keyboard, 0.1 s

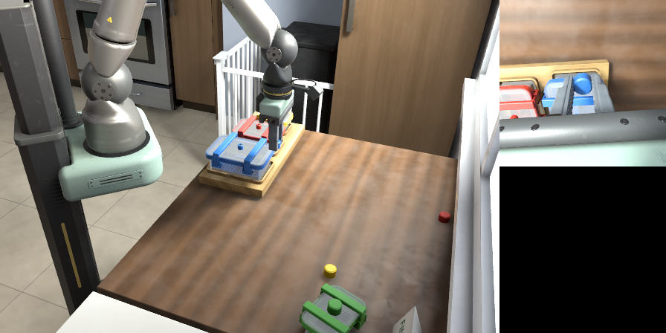R 64 552 950, 0 100 0, -35 0 -94, 22. Base. Camera 686, 0 55 84, 100 -1 0

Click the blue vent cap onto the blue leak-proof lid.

> a21 f3 w13 e1 x22
